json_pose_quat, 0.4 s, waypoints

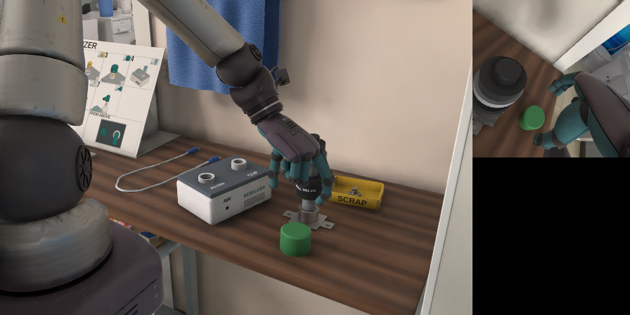R 465 -124 117, 0 0 -100, -7 -100 0, 79, tips 15 0 124, 24 94 125, 7 94 125, -10 41 66, -22 39 59. Base. Camera -189 -396 489, 78 47 -41, 51 -86 -1
{"arm": {"position": [0.465, -0.124, 0.117], "rotation": [0.001, -0.999, 0.038, 0.002], "gripper": 0.079, "thumb": [0.015, 0.000, 0.124], "index": [0.024, 0.094, 0.125], "middle": [0.007, 0.094, 0.125], "ring": [-0.010, 0.041, 0.066], "little": [-0.022, 0.039, 0.059]}, "base": [0.000, 0.000, 0.000]}

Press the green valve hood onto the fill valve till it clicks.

{"arm": {"position": [0.455, -0.128, 0.067], "rotation": [0.000, -0.996, -0.085, 0.004], "index": [0.024, 0.095, 0.125], "middle": [0.007, 0.095, 0.125], "ring": [-0.010, 0.040, 0.065], "little": [-0.021, 0.039, 0.059]}, "base": [-0.001, 0.000, 0.000]}
